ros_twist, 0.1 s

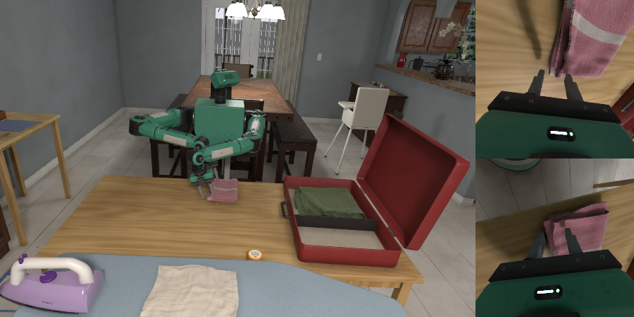R 535 -14 841, 0 31 -95, 1 95 31, 42. L 714 -25 841, 1 31 -95, 1 95 31, 42. Base. Camera 2038 61 1633, -91 4 -41, 1 100 6

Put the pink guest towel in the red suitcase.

right_twist: {linear: {x: 0.003, y: -0.080, z: 0.017}, angular: {x: -0.33, y: 0.02, z: 0.00}}
right_gripper: {position: 0.042}
left_twist: {linear: {x: -0.007, y: -0.077, z: 0.022}, angular: {x: -0.24, y: -0.04, z: 0.01}}
left_gripper: {position: 0.042}
cmd_vel: {linear: {x: 0.000, y: 0.000}, angular: {z: 0.00}}
